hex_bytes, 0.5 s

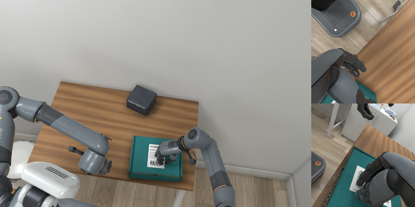R 134 1236 586, -4 99 -12, -98 -2 19, 6, tips 16 36 123, 24 58 124, 6 58 124, -14 58 121. L -124 1137 569, 23 45 86, 12 -89 44, 63, tips 17 -7 124, 27 -86 125, 6 -86 125, -16 -86 121. Base. Camera 1323, 6 81 59, 100 -8 0

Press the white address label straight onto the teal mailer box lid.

7F07EB873800800800EF080080080080080080080080080080080080080080080080080080057E800800800800800800800800800800800800800800800
